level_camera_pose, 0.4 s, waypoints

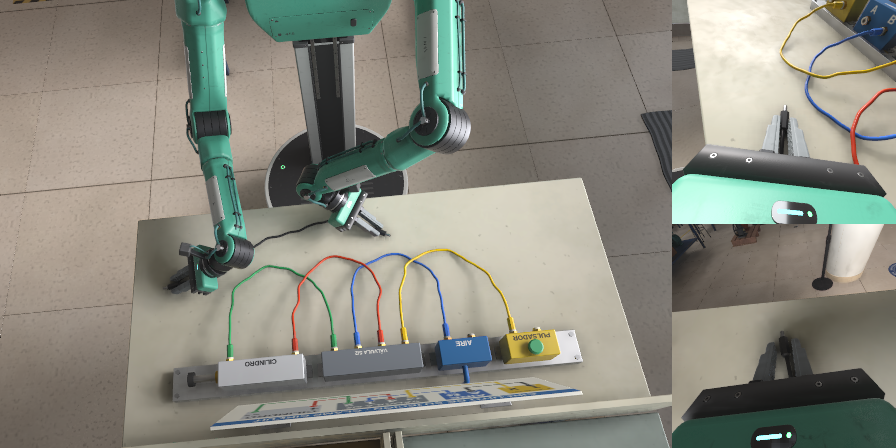R -456 1310 453, -81 57 -17, -21 0 98, 23. L 48 1310 596, 74 57 -35, -43 0 -90, 12. Base. Camera 1326, -4 91 42, 100 4 0
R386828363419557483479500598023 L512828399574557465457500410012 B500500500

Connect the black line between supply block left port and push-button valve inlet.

R386828363420558483479500598000 L512828399574558465457499410000
